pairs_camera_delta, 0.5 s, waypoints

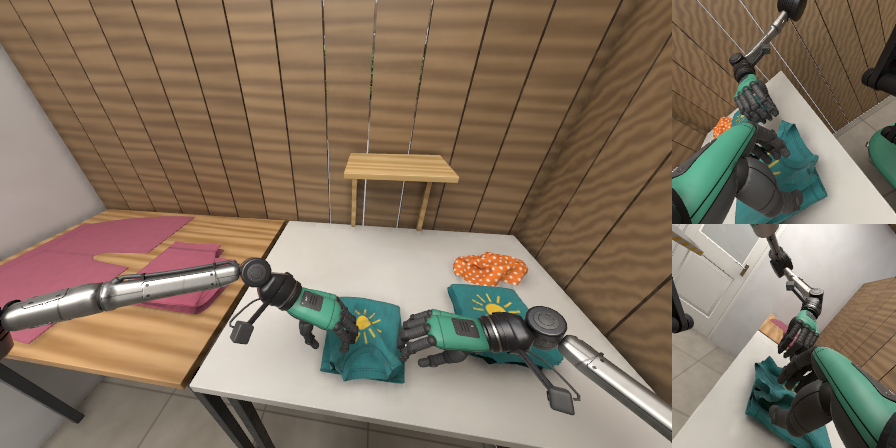R 157 266 446, -49 70 52, -86 -49 -15, 30, tips 15 25 124, 21 69 125, 4 69 125, -13 70 122, -27 72 109. L -12 249 465, 18 84 51, -97 7 22, 48, tips 15 -14 125, 21 -74 125, 4 -80 125, -12 -80 121, -27 -86 110. Base. Camera 1344, -1 -84 -54

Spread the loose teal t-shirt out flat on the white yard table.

R: position x=-8 y=+3 z=+5 rotation rx=+0.5 ry=-0.3 rz=+0.4 grip=-1 thumb thumb_x=+0 thumb_y=+0 thumb_z=+0 index index_x=+0 index_y=+0 index_z=+0 middle middle_x=+0 middle_y=+1 middle_z=+0 ring ring_x=+0 ring_y=+0 ring_z=+0 little little_x=+0 little_y=+0 little_z=+0 | L: position x=+3 y=+9 z=+4 rotation rx=+0.0 ry=-0.3 rz=+0.5 grip=-18 thumb thumb_x=+0 thumb_y=-11 thumb_z=+0 index index_x=-1 index_y=+6 index_z=+0 middle middle_x=+0 middle_y=+10 middle_z=+0 ring ring_x=+0 ring_y=+10 ring_z=+0 little little_x=+0 little_y=+14 little_z=+0
